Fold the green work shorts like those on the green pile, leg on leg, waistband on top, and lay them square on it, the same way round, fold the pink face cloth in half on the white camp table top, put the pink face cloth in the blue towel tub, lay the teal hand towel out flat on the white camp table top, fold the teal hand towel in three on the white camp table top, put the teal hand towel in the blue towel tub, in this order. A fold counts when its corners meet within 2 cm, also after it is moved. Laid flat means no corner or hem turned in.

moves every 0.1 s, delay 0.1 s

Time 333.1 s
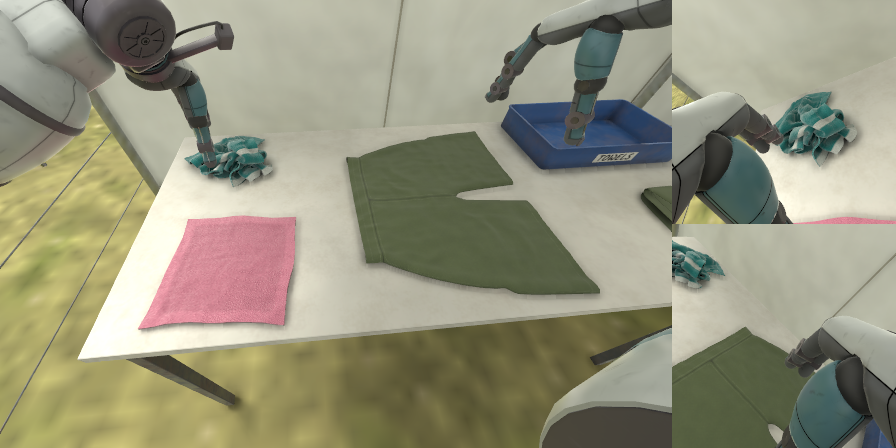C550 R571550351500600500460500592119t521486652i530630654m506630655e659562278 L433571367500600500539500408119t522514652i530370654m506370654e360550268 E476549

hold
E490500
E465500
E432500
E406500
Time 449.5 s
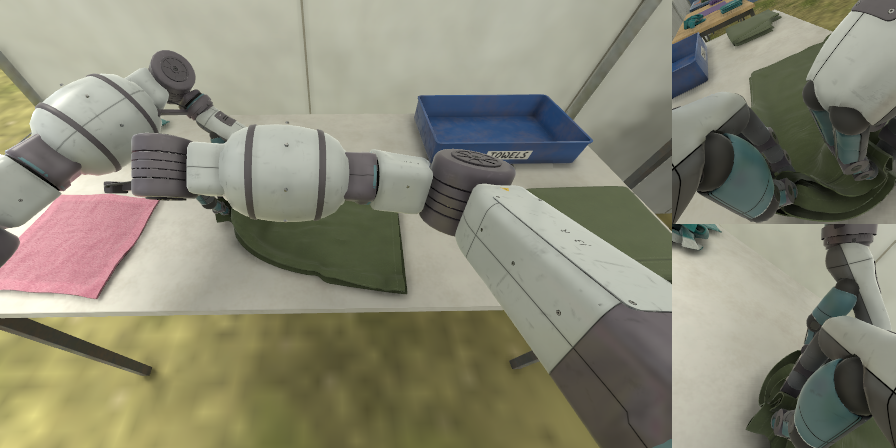C552 R430615357501600506499494600000t520547652i524569654m509556579e546575327 L437616382500598480400502508000t523447652i529430654m506433653e365572299 E500552

hold
hold
hold
R505496499500500501500 L504497500500500501500
R509492498 L507493500
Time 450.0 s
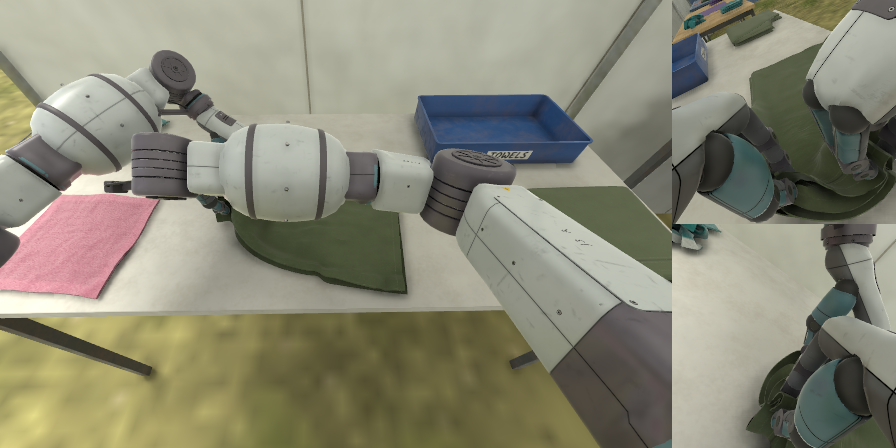C552 R430615357501600506499494600000t520547652i524569654m509556579e546575327 L437616382500598480400502508000t523447652i529430654m506433653e366572299 E500552

R513490498500501502500 L510490500501500501500
R514489498499501502500 L511490500
R515488498499500502500e518495501 L512489500
R516486498499500502500e520494501 L513488500500500501500
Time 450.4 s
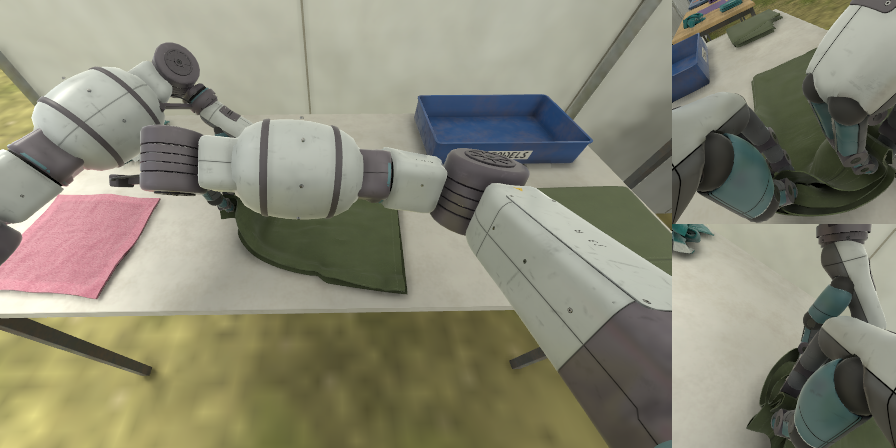C552 R435611356498600505500495600000t520547652i525569654m509556579e551575327 L441613382499598481400500508000t523447652i529430654m506433653e366571300 E500552

R518485498499500503500e521496500 L514487500
R519485497499500503500e522498499 L515486500500500501500
R520484497500500503500e523497499 L516485500501500501500
R521483497500500503500e523497499 L517485499501500501500e505492507
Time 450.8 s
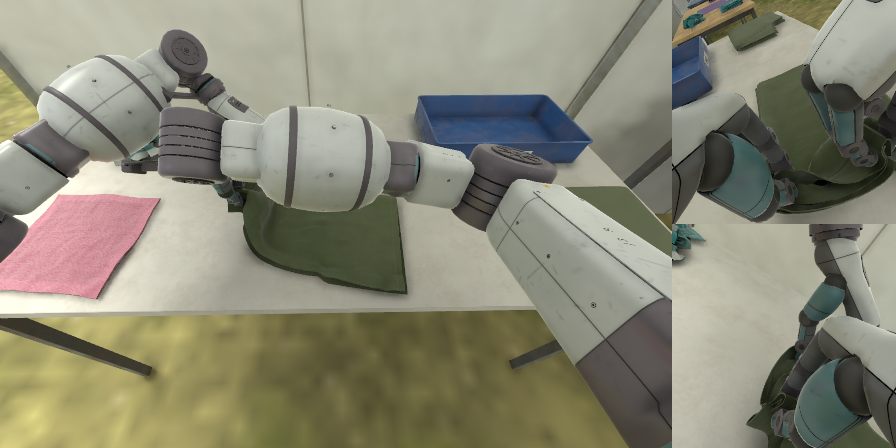C552 R442605355494600505500495600000t520547652i525569654m509556579e560573327 L447607382498598481400499508000t523447652i529430654m506433653e369569302 E500552

R521483497499500503500e523497498 L518485499e506491508
R522482498499500503500e524496497 L518484500500500501500
R522483498499500503500e524496497 L519484500501500501500
R523482499499500503500e525496496 L519484500501500502500
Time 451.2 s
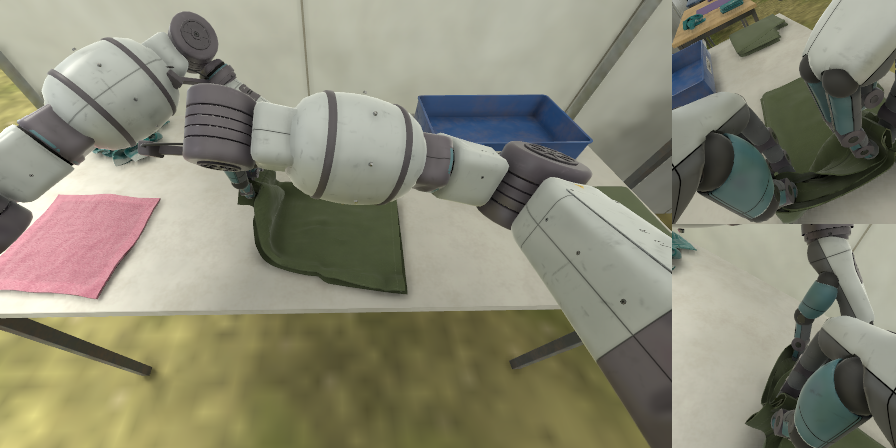C552 R451598354489599504500496600000t520547652i525569654m509556579e570572326 L454601382496598482400497508000t523447652i529430654m506433653e371566306 E500552

R523482499499500505500e528498494 L520484500500500503500
R524481499499500507500 L521483501500500505500
R525483499498500508500 L521484501500500506500
R524483499498500508500 L521483501500500506500
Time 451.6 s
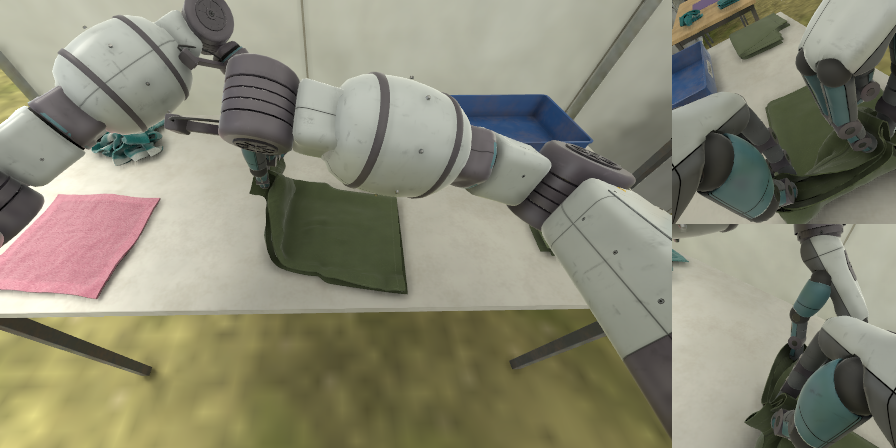C552 R461590353481598503500497600000t520547652i525569654m509556579e582571323 L463594382491598483401492508000t523447652i529430654m506433653e376562311 E500552

R523483499499499508500 L520484500500500506500
R522483499499499508500e531500487 L520485500500500506500
R522484500499500507500e529499487 L520485500500500506500
R521485500499500507500e527500487 L519486501500500505500
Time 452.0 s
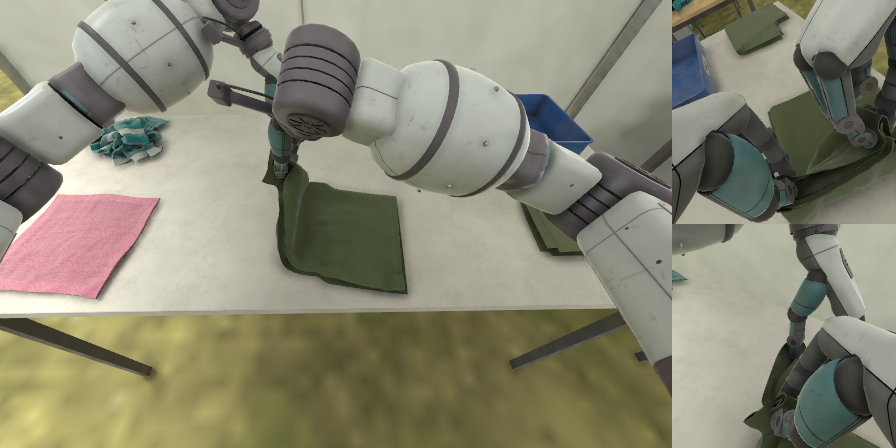C552 R470583353470595502500498600000t520547652i525569654m509556579e595572318 L471587382482597483402484508000t523447652i529430654m506433653e383557316 E500552

R520486500499500507500e526501486 L518487500500500505500
R519487499499500506500e525502486 L517488500500500505500
R517487499499500506500e521500487 L517487500500500504500
R516489500499499505500 L515489500500500504500
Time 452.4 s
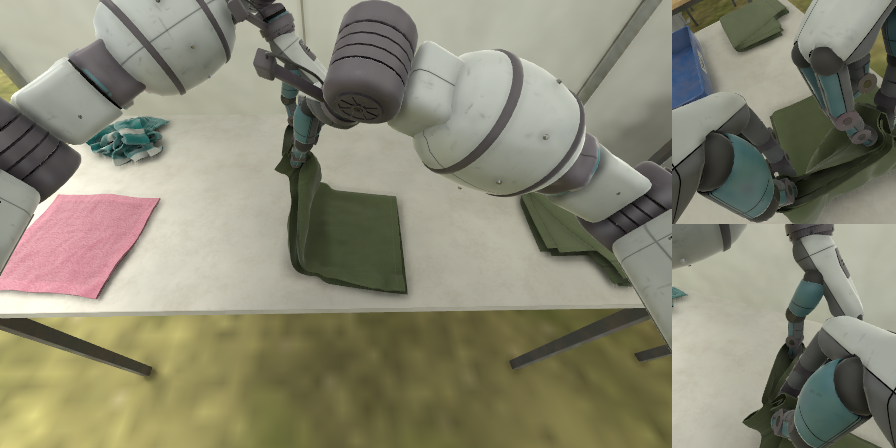C552 R478576353460592501500499600000t520547652i525569654m509556579e606572312 L478581382475595483403476508000t523447652i529430654m506433653e391552321 E500552

R514490500499499505500 L513491501500500504500
R512491500500500504500 L511493501500500503500
R507495500 L507495500
R502498500500500501500
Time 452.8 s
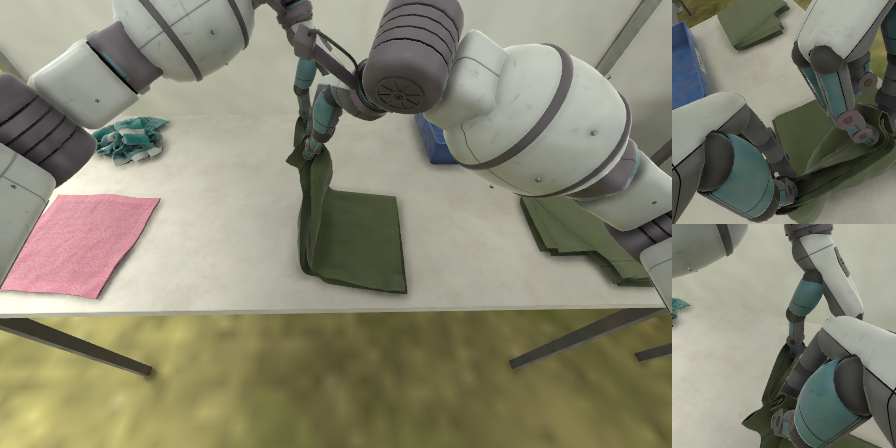C552 R484572353454589500500500600000t520547652i525569654m509556579e613572307 L484577382470594482405471508000t523447652i529430654m506433653e397548324 E500552

hold
hold
hold
hold
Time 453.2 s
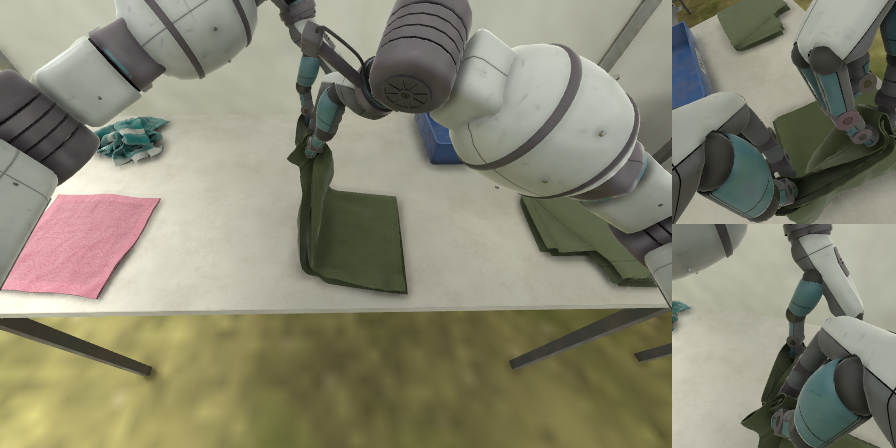C552 R485572353453588500500500600000t520547652i525569654m509556579e614573306 L485576382470594482405471508000t523447652i529430654m506433653e398548325 E500552

hold
hold
R505503500499500501500 L504503500500500502500
R510506500499500503500 L509506500500500503500
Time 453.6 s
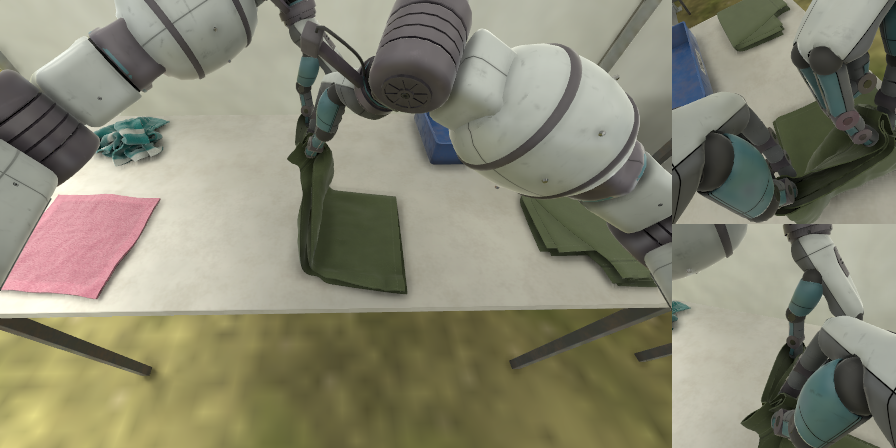C552 R485572353453588500500500600000t520547652i525569654m509556579e614573306 L484576382470594482405471508000t523447652i529430654m506433653e397548325 E500552

R514509499500500505500 L514508500500501503500
R515510499500500506500 L515508500501501504500
R516510499500501506500 L515509499501500505500
R517511499499501506500 L516509499500500505500e516496506
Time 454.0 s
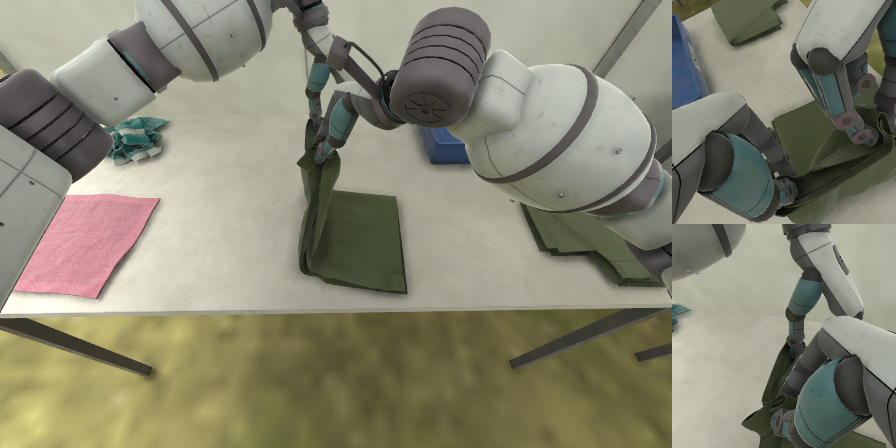C552 R489575353448585499500501600000t520547652i525569654m509556579e620576300 L489580382465592483406466508000t523447652i529430654m506433653e402548326 E500552

R518513500499500507500e525507473 L517511499500501505500e517496506
R519514500500500507500 L519511500501501505500
R520515499500500508500 L520512500501501505500
R521515499499501508500 L520513499500501505500
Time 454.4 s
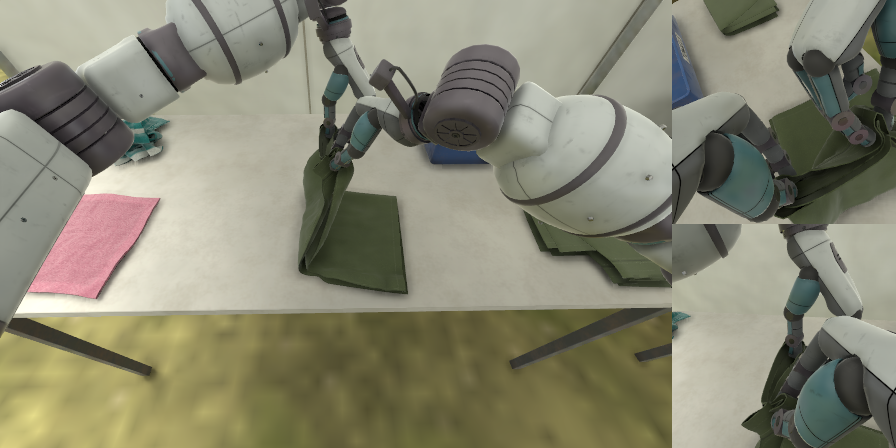C552 R497581352439579499501501600000t520547652i525569654m509556579e633581285 L497584381457589484410458509000t523447652i529430654m506433653e412547330 E500552

R522516500499501508500 L521514499500500506500
R521517500500500508500 L522514499501500506500i500515494
R522517500500500509500 L521515499501501506500
R522518499499501508500 L521516499500501506500
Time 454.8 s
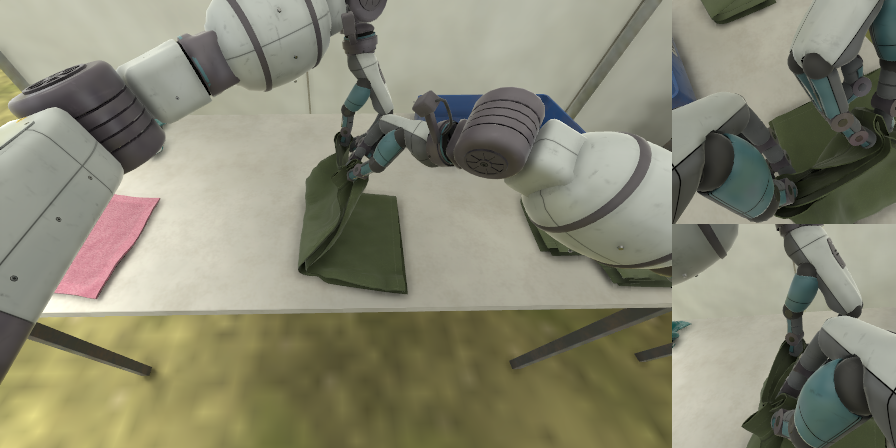C552 R505586352431572499501502600000t520547652i525569654m509556579e640582274 L505589381451585484413451509000t523447652i529430654m506433653e420547331 E500552

R522518499499501507500e519495469 L522516499500501505500
R521518500500500506500e518492471 L522516499500501504500
R521518500500500505500 L521516499500501504500
R521518499499500505500 L521517499500501504500
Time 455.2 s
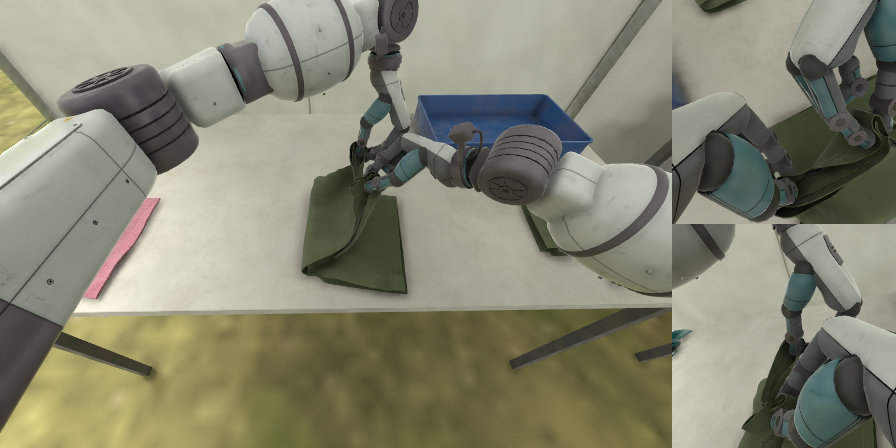C552 R514594352424565499502503600000t520547652i525569654m509556579e648581261 L513596381444581484417445510000t523447652i530430654m506433653e431549333 E500552

R520518499499501505500 L521516499500501504500
R520518500500501505500 L521516499500501504500e527500501
R519518500500500505500 L520516499501501504500
R519517499500500505500 L519516500501501504500
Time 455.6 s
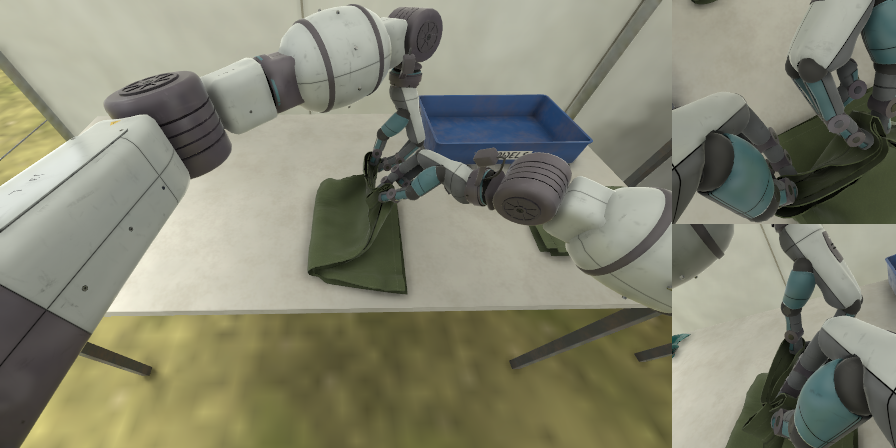C552 R522601352419559499502504600000t520547652i525569654m509556579e653578251 L522603380439577484421440512000t523447652i530430654m506433653e443550333 E500552

R517516499500500504500 L518515500500501503500
R516516499499500504500 L518515499500501503500
R516515500499500504500 L516515499500501503500e523498498
R515514500500500504500 L515514499500501503500e523491499
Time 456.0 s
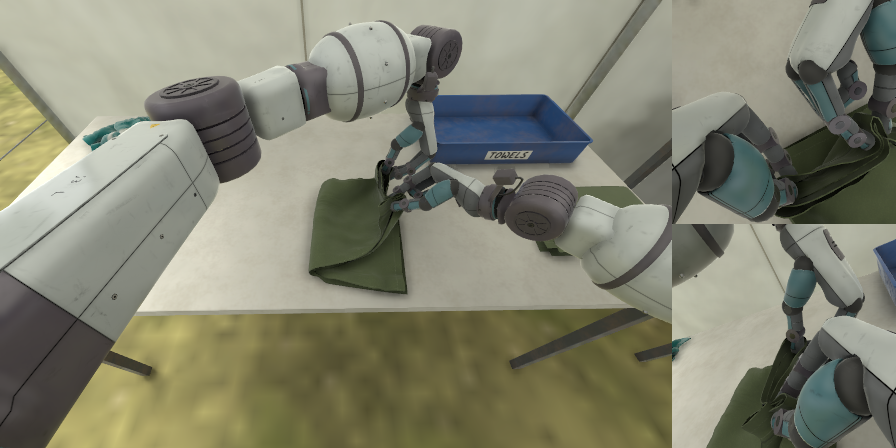C552 R529608352415553499502504600000t520547652i525569654m509556579e657575245 L530610380435574485424436512000t523447652i530430654m506433653e454551332 E500552

R513513500500501503500 L514512500501501503500e522494498
R512513499500501503500 L514511500501500502500e521502497
R510511499500500503500 L511510500500500502500e519504496
R509509500 L509509500e515502497
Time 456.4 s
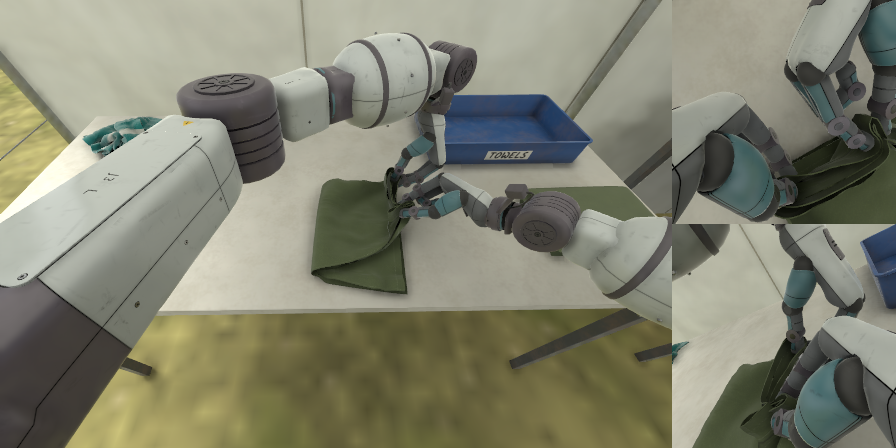C552 R535614352413549500502505600000t520547652i525569654m509556579e658572241 L536615380431571486428432513000t523447652i530430654m506433653e464550331 E500552

R506505500500500501500 L506505500500501501500e510501498
hold
hold
hold
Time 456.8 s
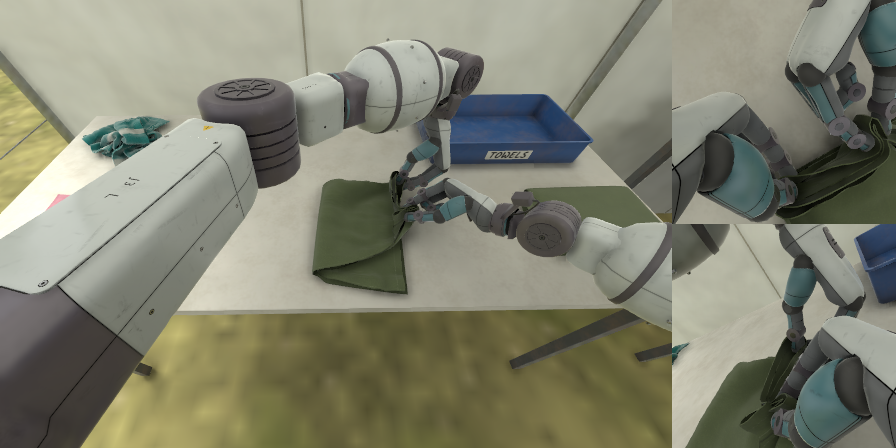C552 R538616351412547500502505600000t520547652i525569654m509556579e659571240 L539617380430570486429431514000t523447652i530430654m506433653e468550330 E500552

hold
R502502500 L502502500
R504504500 L504503500
R505506500500500501500 L506504499500500501500
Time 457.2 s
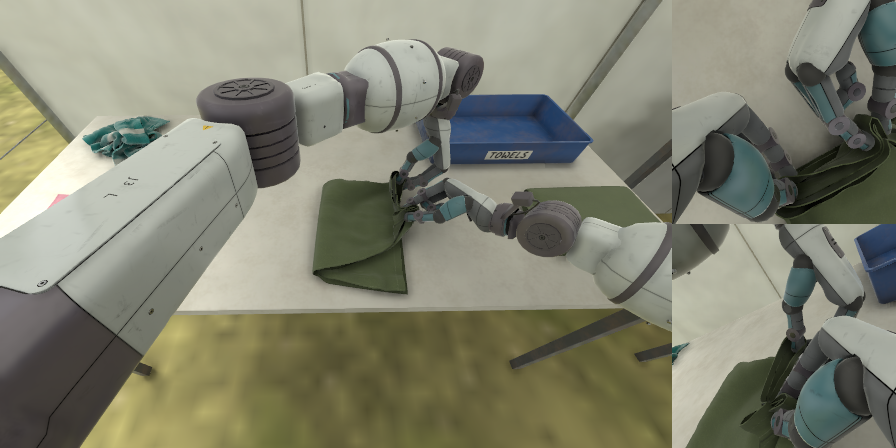C552 R538616351412547500502505600000t520547652i525569654m509556579e659571240 L539617380430570486429431513000t523447652i530430654m506433653e469551330 E500552

R506506500500500502500 L506505499
R507507500 L507506499501501501500
R507507500500500501500 L507505500501501501500
R507508500500500502500 L508505500501501501500
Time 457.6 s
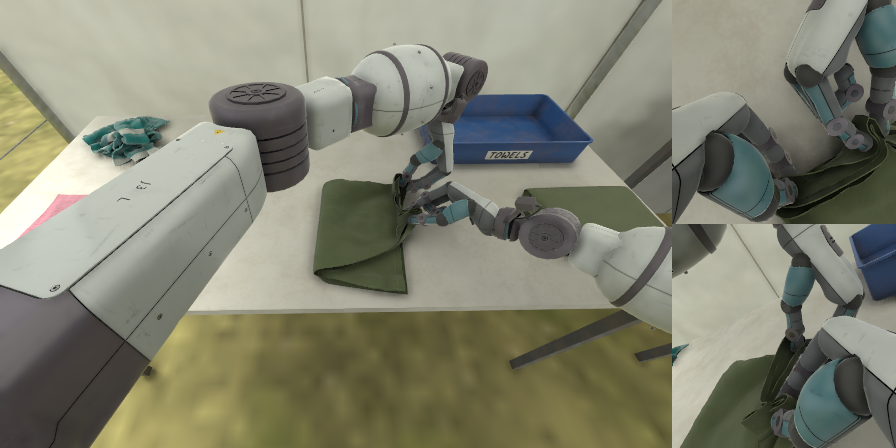C552 R540619351411545500502505600000t520547652i525569654m509556579e660570239 L541619380429569487430430513000t523447652i530430654m506433653e472551329 E500552

R508508500e500502496 L508506499
R508508500500500501500e499504496 L508506499501500502500
R508507500500499501500e499508493 L508505500
R507508499500499502500e498511493 L508505500500501501500
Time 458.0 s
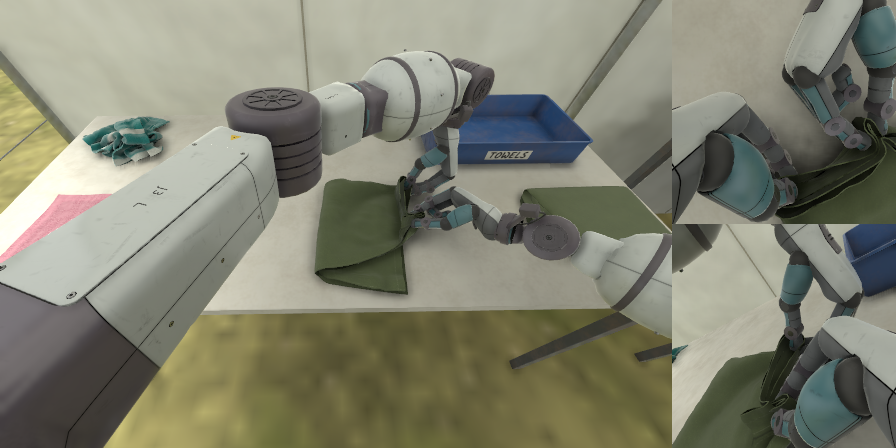C552 R544623352410543500502505600000t520547652i525569654m509556579e659573237 L545622379427568488431428513000t523447652i530430654m506433653e479553327 E500552

R507507500e498509493 L507505500
R506505500500500501500e498508494 L506504500501501501500
R504505500 L505503500
R502504499
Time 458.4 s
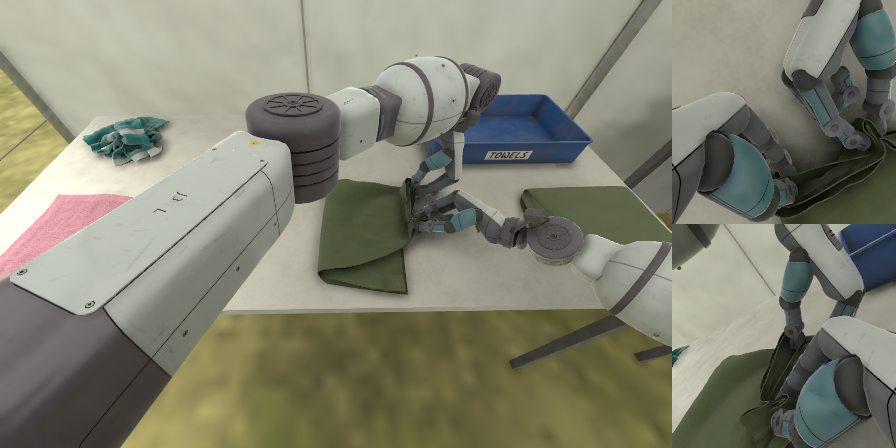C552 R546625351409541499501504600000t521547652i525569654m509556579e659576235 L547624379427567489432428513000t523447652i530430654m506433653e483553325 E500552

R501501500
L500500500
hold
hold
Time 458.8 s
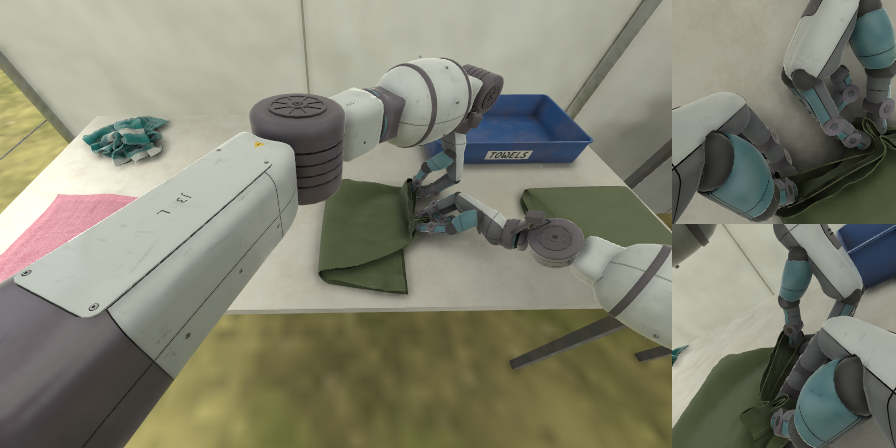C552 R547626351409541499501505600000t521547652i525569654m509556579e658577234 L548624379426567489432427513000t523447652i530430654m506433653e484553325 E500552

hold
Rt503518494i503482493m500500499 L500500500500500499500t500483493i499514495
R500500499t503517495i503484494 Lt499493497i499508497m500501499
R500500498t502512497i502488496m500500502 L500500501499500498500t498505501i500501500m500496501
R500500497500501501500t501502499i500498499m500499504 L500499500t498508501i500499500
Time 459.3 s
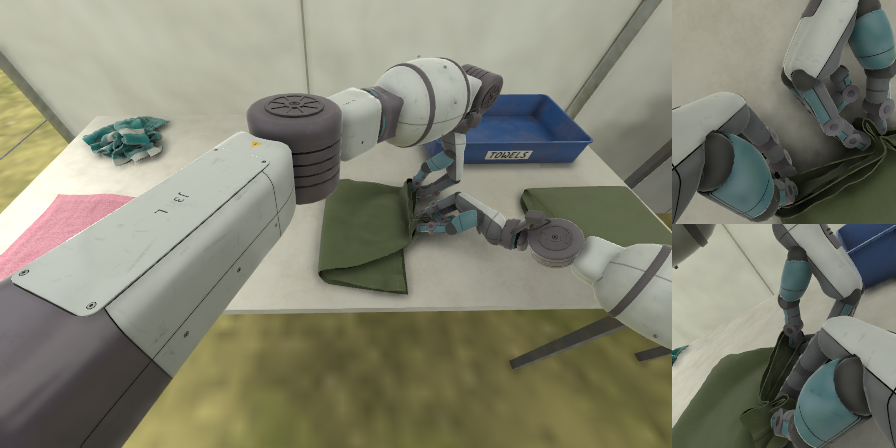C552 R547626351409541499501505600000t520547652i525569654m509556578e659576234 L548624379427567489432428513000t523447652i530430654m506433653e483553325 E500552

R501500497t501494501i499506501m500497510 L500499500500500498500t498511502i500496500m500492502
Rt501495501i499505501m500499511 L500499500500500498500i500497500m500497501
R500499498t501492501i499508501 L500499501500500498500t499510501i500495500m500494501
R500499498t500496500i499504500m500501505 L500499500500500498500t499506500i500499500m500496500
